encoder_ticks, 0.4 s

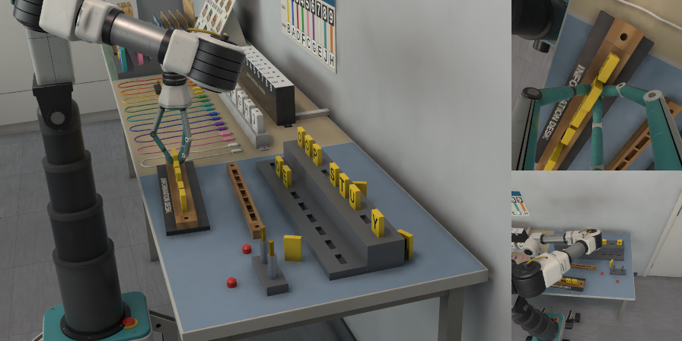R joints 70 34 -98 122 -111 85 -85, 277 -49 68, -7 -2 -100, 99 -8 -7, 8, tips 0 -15 199, 6 5 198, -6 5 198. Torso joints 442. Base. Camera 103 -1774 813, 19 89 -42, 97 -24 -6
2843,2433,935,3433,789,3012,1080,8,0,-15,199,6,5,198,-6,5,198,442,0,0,2048

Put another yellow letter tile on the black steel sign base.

2834,2432,928,3424,776,3003,1076,0,0,1,194,5,-5,196,-6,-5,196,442,0,0,2048
